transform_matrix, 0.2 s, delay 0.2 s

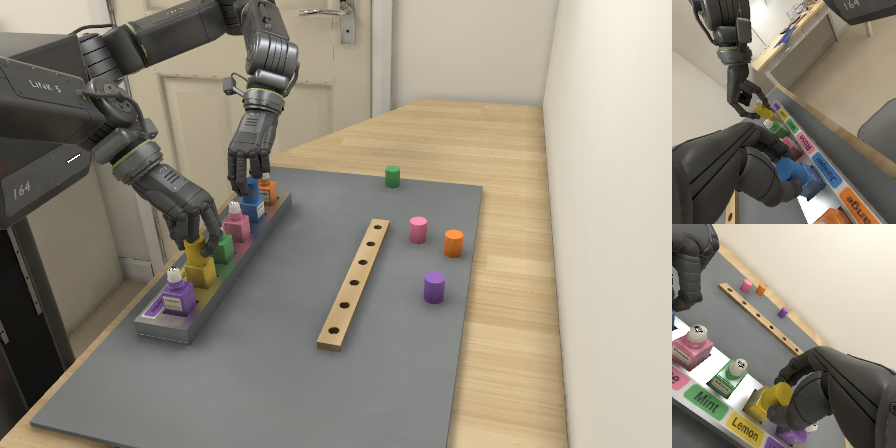R 418 -91 94, 0 0 -100, 100 -4 0, 23, tips 11 21 104, 20 55 105, 6 56 106, -8 36 47, -18 35 43. L 419 89 94, 0 0 -100, 5 100 0, 22, tips 14 -21 105, 21 -56 106, 4 -56 106, -8 -36 47, -18 -35 43. Base. Camera 786 -661 499, -25 83 -51, 96 27 -3
right matrix: 0.040 0.999 -0.003 0.418 0.999 -0.040 0.000 -0.091 0.000 -0.003 -1.000 0.094; gripper: 0.023; thumb: 0.011 0.021 0.104; index: 0.020 0.055 0.105; middle: 0.006 0.056 0.106; ring: -0.008 0.036 0.047; little: -0.018 0.035 0.043
left matrix: -0.999 0.046 0.002 0.419 0.046 0.999 0.000 0.089 -0.002 0.001 -1.000 0.094; gripper: 0.022; thumb: 0.014 -0.021 0.105; index: 0.021 -0.056 0.106; middle: 0.004 -0.056 0.106; ring: -0.008 -0.036 0.047; little: -0.018 -0.035 0.043
base: 0.000 0.000 0.000

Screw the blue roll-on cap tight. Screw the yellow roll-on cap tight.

right matrix: -0.032 0.999 -0.005 0.417 0.999 0.032 -0.001 -0.092 -0.001 -0.005 -1.000 0.115; gripper: 0.035; thumb: 0.013 0.014 0.104; index: 0.020 0.064 0.106; middle: 0.006 0.065 0.105; ring: -0.008 0.036 0.048; little: -0.018 0.033 0.045
left matrix: -0.999 -0.042 0.003 0.422 -0.042 0.999 0.004 0.094 -0.003 0.004 -1.000 0.121; gripper: 0.036; thumb: 0.012 -0.013 0.105; index: 0.020 -0.065 0.106; middle: 0.004 -0.064 0.106; ring: -0.008 -0.036 0.049; little: -0.018 -0.035 0.045
